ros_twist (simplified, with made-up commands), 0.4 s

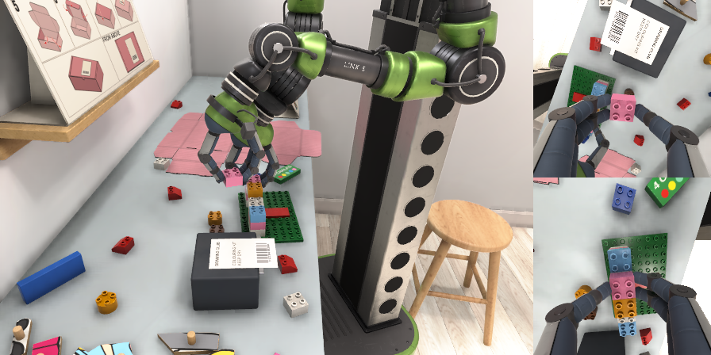R 304 63 834, -3 0 -100, -98 21 3, 25, tips 0 -20 143, 12 22 146, -12 22 146. L 380 176 922, 0 0 -100, 100 3 0, 28, tips 0 23 145, 12 -22 146, -12 -22 147. Base. Camera 534 789 1281, -29 -81 -50, -95 32 3

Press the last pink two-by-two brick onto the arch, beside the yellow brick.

right_twist: {linear: {x: 0.000, y: 0.000, z: 0.000}, angular: {x: 0.00, y: 0.00, z: 0.00}}
right_gripper: {position: 0.035}
right_thumb: {thumb_x: 0.000, thumb_y: -0.078, thumb_z: 0.029}
right_index: {index_x: 0.000, index_y: 0.068, index_z: 0.021}
right_middle: {middle_x: 0.000, middle_y: 0.067, middle_z: 0.020}
left_twist: {linear: {x: 0.000, y: 0.000, z: 0.000}, angular: {x: 0.00, y: 0.00, z: 0.00}}
left_gripper: {position: 0.013}
left_thumb: {thumb_x: 0.000, thumb_y: 0.000, thumb_z: 0.000}
left_index: {index_x: 0.000, index_y: 0.000, index_z: 0.000}
left_middle: {middle_x: 0.000, middle_y: 0.000, middle_z: 0.000}
cmd_vel: {linear: {x: 0.000, y: 0.000}, angular: {z: 0.000}}
